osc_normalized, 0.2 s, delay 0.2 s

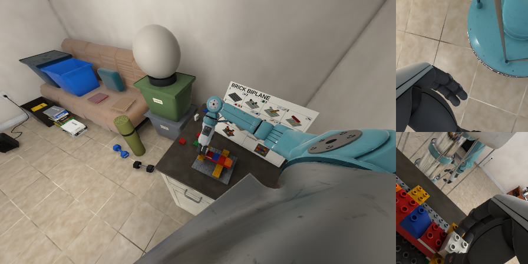R 370 -277 992, 5 3 -100, -46 89 1, 25, tips 15 27 124, 21 67 125, 4 68 124. L -75 280 593, -69 6 -72, -73 -3 69, 52, tips 15 -13 124, 21 -80 125, 4 -80 125. Base. Head -34 49. Camera 88 -44 1534, 55 -37 -75, -57 -82 0

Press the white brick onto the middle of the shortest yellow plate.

[0.000, 0.000, -0.037, 0.000, 0.000, 0.000, 0.78, 0.000, 0.000, 0.000, 0.000, 0.000, 0.000, 0.000, 0.000, 0.000, 0.000, 0.000, 0.000, 0.000, 0.000, 0.000, -0.08, 0.000, 0.000, 0.000, 0.000, 0.000, 0.000, 0.000, 0.000, 0.000, 0.000, 0.000, 0.000, 0.000, 0.000]
